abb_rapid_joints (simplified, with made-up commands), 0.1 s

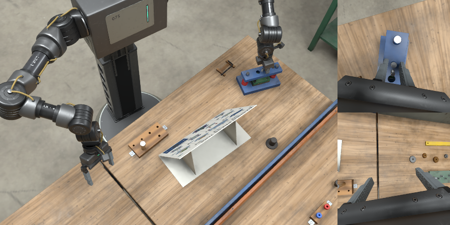R joints 107 53 -116 112 -67 -18 -57, 560 -391 271, 40 -11 -91, 35 -90 26, 110. L joints 93 66 -125 97 -61 -17 11, 444 569 120, 8 25 -96, 94 -33 -1, 28. Torso joints 908. Base. Camera 1124 -447 1679, -40 26 -88, 53 85 1
T_ROB_R: MoveAbsJ [107.3,52.7,-116.2,112.1,-67.1,-18.5,-57.3], v10, fine, tool0;
T_ROB_R: g_MoveTo 110.0;
T_ROB_L: MoveAbsJ [92.6,65.6,-124.9,96.8,-60.9,-17.5,11.4], v10, fine, tool0;
T_ROB_L: g_MoveTo 28.5;
Set_torso [908.2];
Set_base [0.0,0.0,0.0];

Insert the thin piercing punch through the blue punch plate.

T_ROB_R: MoveAbsJ [107.3,52.7,-116.2,112.2,-67.2,-18.5,-57.3], v10, fine, tool0;
T_ROB_L: MoveAbsJ [92.9,65.7,-124.8,97.2,-61.3,-17.5,11.6], v20, fine, tool0;
T_ROB_L: g_MoveTo 29.9;
Set_base [0.1,0.0,0.0];
